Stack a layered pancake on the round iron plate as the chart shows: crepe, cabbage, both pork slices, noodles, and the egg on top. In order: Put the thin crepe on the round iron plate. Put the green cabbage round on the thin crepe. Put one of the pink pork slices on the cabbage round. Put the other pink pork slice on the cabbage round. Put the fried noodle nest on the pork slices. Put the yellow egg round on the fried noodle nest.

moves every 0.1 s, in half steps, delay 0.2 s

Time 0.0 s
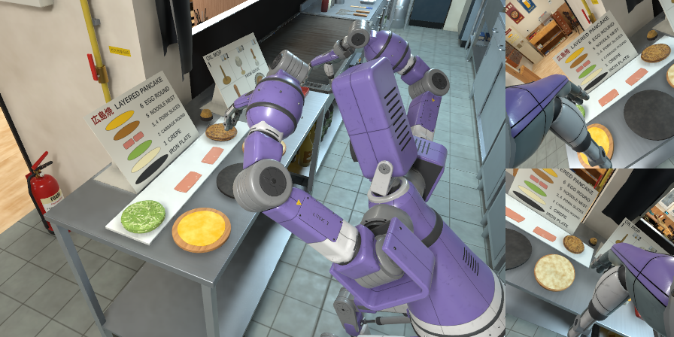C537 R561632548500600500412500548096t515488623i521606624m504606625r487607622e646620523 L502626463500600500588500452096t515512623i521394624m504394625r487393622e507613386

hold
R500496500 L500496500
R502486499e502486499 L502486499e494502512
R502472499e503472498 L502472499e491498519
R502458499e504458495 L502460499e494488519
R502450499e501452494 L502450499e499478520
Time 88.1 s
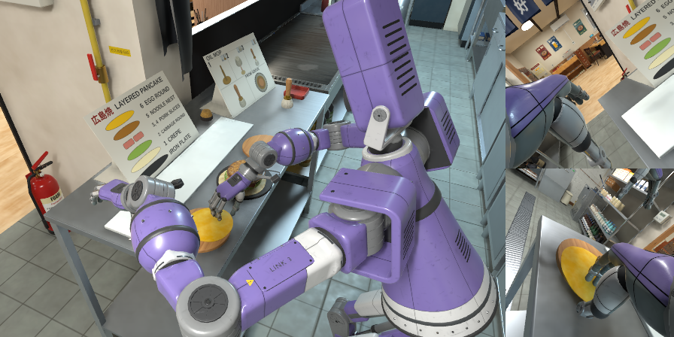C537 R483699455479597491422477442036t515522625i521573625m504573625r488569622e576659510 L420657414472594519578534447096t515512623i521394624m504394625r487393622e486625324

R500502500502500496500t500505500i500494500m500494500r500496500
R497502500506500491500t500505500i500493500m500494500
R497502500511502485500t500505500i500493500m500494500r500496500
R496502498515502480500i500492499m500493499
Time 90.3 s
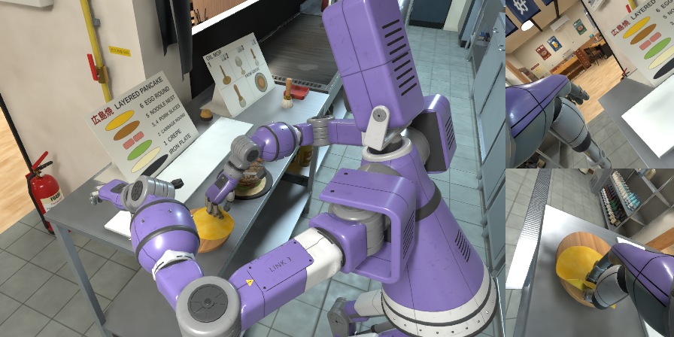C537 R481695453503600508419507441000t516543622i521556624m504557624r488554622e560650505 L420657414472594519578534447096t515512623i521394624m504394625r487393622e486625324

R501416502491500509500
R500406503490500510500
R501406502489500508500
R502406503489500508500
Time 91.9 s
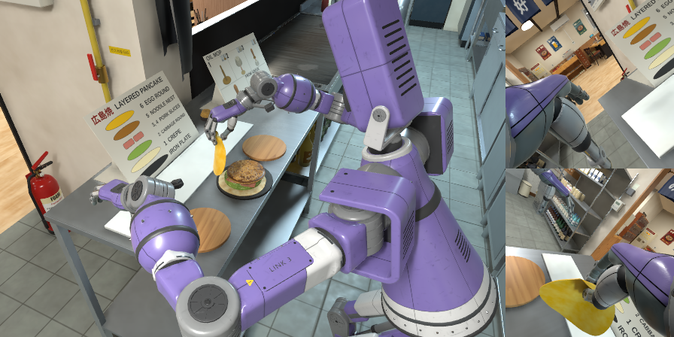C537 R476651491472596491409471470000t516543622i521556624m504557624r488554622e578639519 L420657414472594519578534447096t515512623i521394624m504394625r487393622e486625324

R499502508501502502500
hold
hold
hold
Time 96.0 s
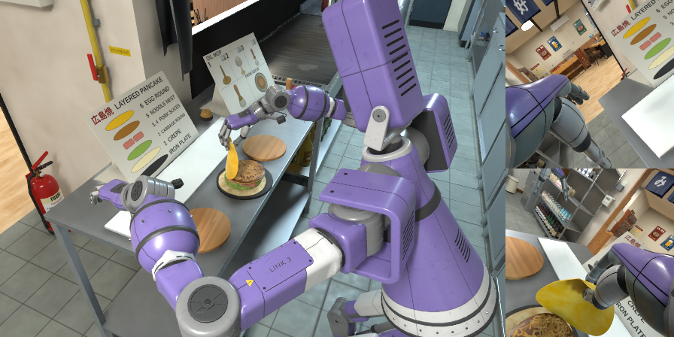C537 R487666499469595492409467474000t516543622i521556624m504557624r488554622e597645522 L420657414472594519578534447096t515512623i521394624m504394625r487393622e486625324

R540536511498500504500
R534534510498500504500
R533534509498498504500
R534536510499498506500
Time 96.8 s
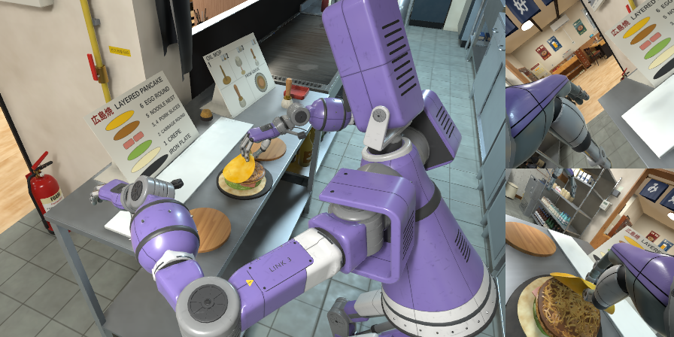C537 R502680504462592489412461474000t516543622i521556624m504557624r488554622e615647521 L420657414472594519578534447096t515512623i521394624m504394625r487393622e486625324

R515512504t501507498m500499500
Rt501506498
R503498500t500503499i500497499m499500500r500501500
R503498500t500495501i500501500m500502501r500505500
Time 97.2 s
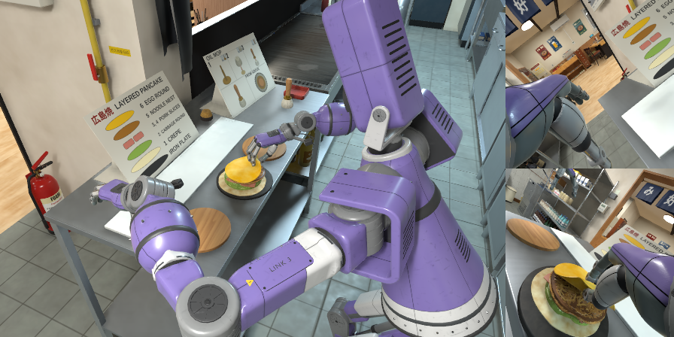C537 R507685505459591488413458475000t516543622i521556624m504557624r488554622e621647520 L420657414472594519578534447096t515512623i521394624m504394625r487393622e486625324

R504496502t500489502i500505501m500505501r500508500
Rt500488502i500506501m500505501r500508500
Rt500492501
Ri500502500r500502500
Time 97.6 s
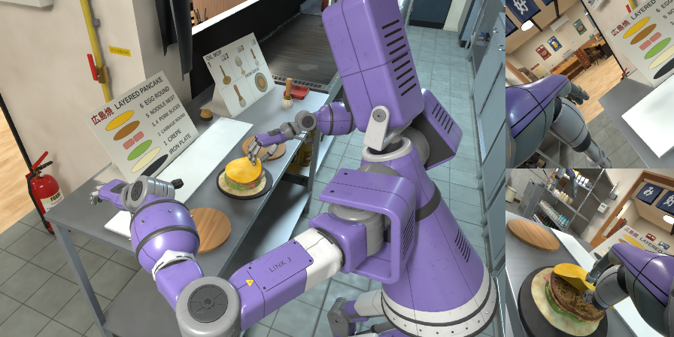C537 R508684505459591488413458475004t515539623i521558625m504559625r488558622e621646520 L420657414472594519578534447096t515512623i521394624m504394625r487393622e486625324

hold
hold
R506498501t500498500i500502500m500503500r500503500
R511496502t500497500i500503500
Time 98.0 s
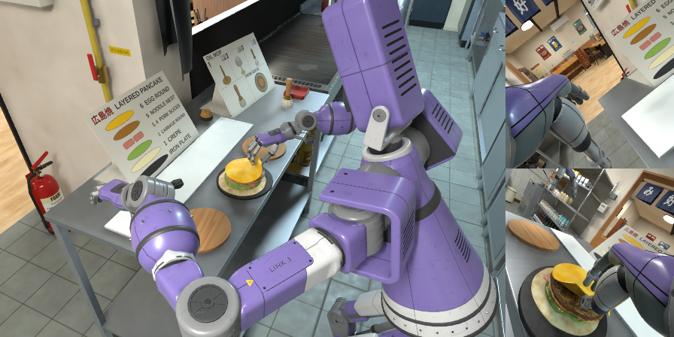C537 R508684505460591488413458475016t515531624i521562625m504562625r488563622e621646520 L420657414472594519578534447096t515512623i521394624m504394625r487393622e486625324

R515494504t500495500i500505500m500505500r500505500
R512494504t500497500i500502500m500502500r500502500
R511494505t500495500i500505500m500505500r500505500
R510492503t500498500i500502500m500503500r500502500
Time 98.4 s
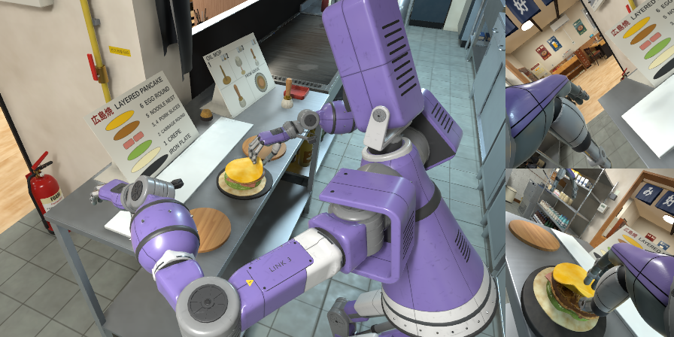C537 R510684506460591488413458475024t515527624i521566625m504566625r487567622e623645520 L420657414472594519578534447096t515512623i521394624m504394625r487393622e486625324

R508488501502500496500t500496500i500504500m500504500r500504500
R508484501503500490500
R507470503506500484500t500496500i500504500m500503500r500504500
R504458502507500478500r500502500
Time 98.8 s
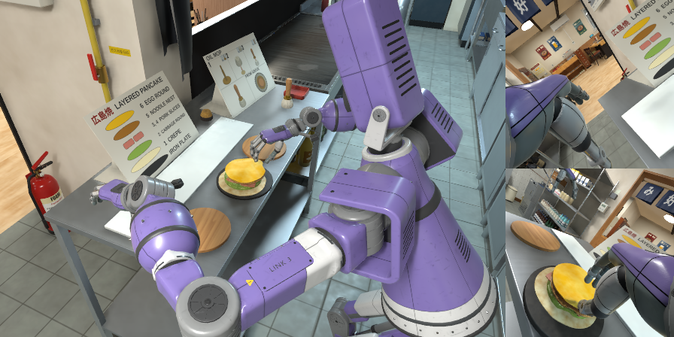C537 R512682506461592489412460474031t515524624i521570625m504570625r487571622e625643520 L420657414472594519578534447096t515512623i521394624m504394625r487393622e486625324

R506454505505500479500t500496500i500504500m500504500r500503500
R511460509504500485500i500502500
R519466516503500490500t500495500i500504500m500505500r500505500
R524468520t500498500i500502500m500502500r500503500
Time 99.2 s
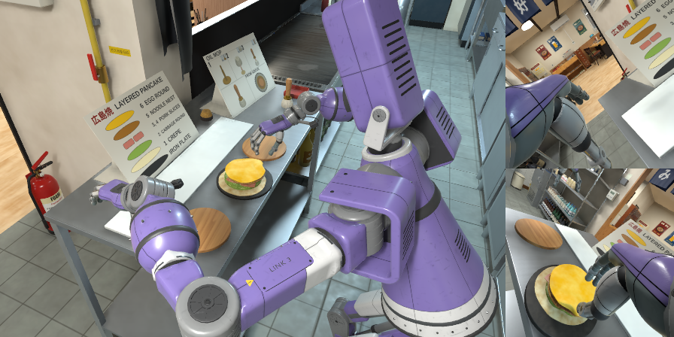C537 R514674508474596492408473473039t515520624i521574625m504574625r487574622e622640522 L420657414472594519578534447096t515512623i521394624m504394625r487393622e486625324

R527470520t500495500i500505500m500505500r500505500
R528472522t500498500i500502500m500502500r500502500
R529474524t500494500i500506500m500506500r500505500
R530474525t500498500i500502500m500502500r500502500
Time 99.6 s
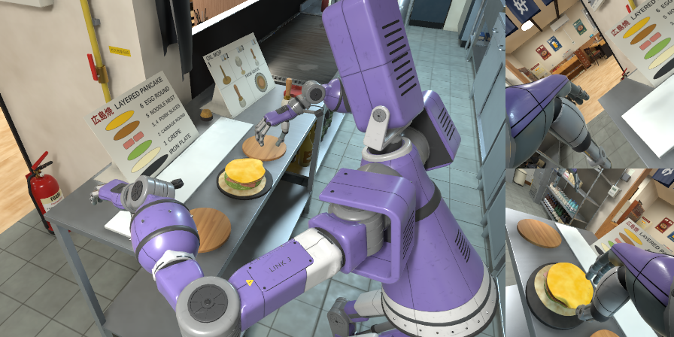C537 R520666512477597494407476473049t515515624i521579625m504579625r487580622e626634522 L420657414472594519578534447096t515512623i521394624m504394625r487393622e486625324

R531478527t500494500i500506500m500506500r500506500
R532480528t500498500i500502500m500501500r500502500
R532482528t500493500i500506500m500506500r500506500
R533484526t500498500i500502500m500501500r500502500
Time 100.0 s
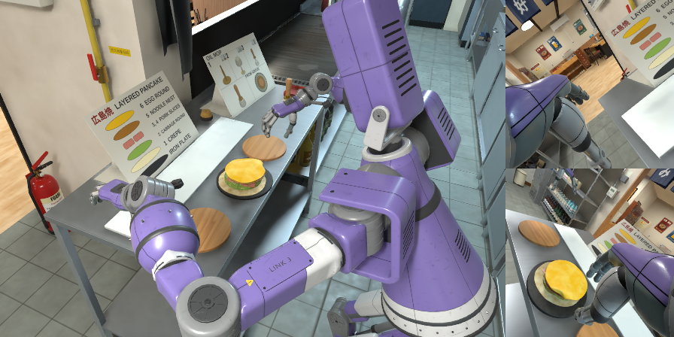C537 R526662517477597494407476473058t515511624i521584626m504584625r487584622e631631521 L420657414472594519578534447096t515512623i521394624m504394625r487393622e486625324

R530488525t500494500i500506500m500506500r500506500
R525490521
R515494514
hold
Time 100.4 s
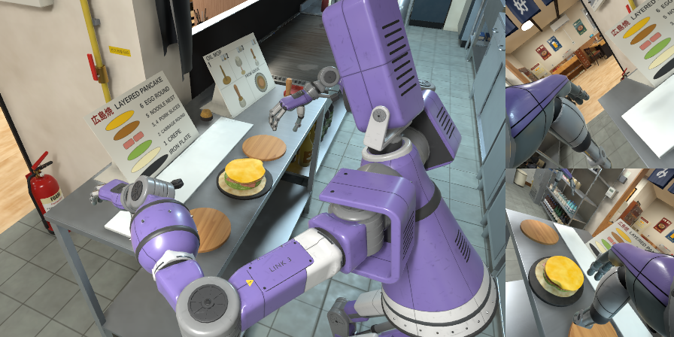C537 R533658523477597493407476473070t515505624i521590626m504589626r487590622e637625519 L420657414472594519578534447096t515512623i521394624m504394625r487393622e486625324

R500500500
hold
hold
hold
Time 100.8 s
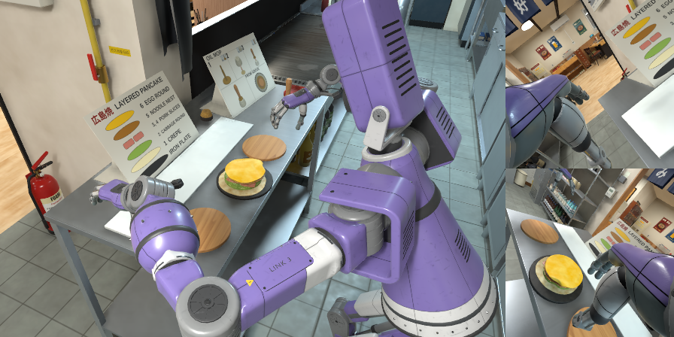C537 R534658524477597493407476473072t515503624i521591626m504591625r487591622e638625519 L420657414472594519578534447096t515512623i521394624m504394625r487393622e486625324

hold
hold
hold
hold
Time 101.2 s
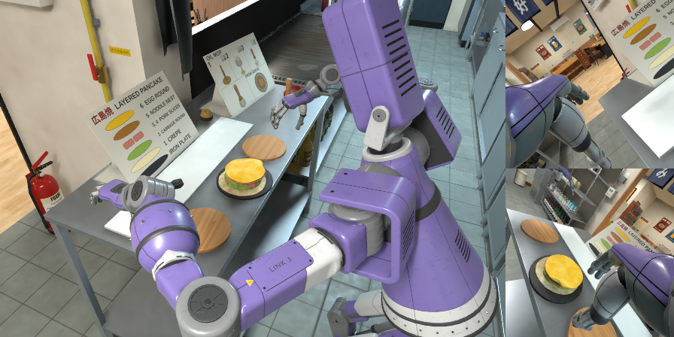C537 R534658524477597493407476473072t515503624i521591626m504591625r487591622e638625519 L420657414472594519578534447096t515512623i521394624m504394625r487393622e486625324

hold
hold
hold
hold
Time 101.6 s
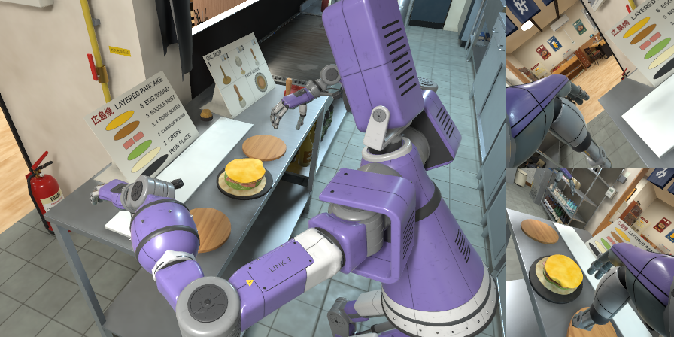C537 R534658524477597493407476473072t515503624i521591626m504591625r487591622e638625519 L420657414472594519578534447096t515512623i521394624m504394625r487393622e486625324

done
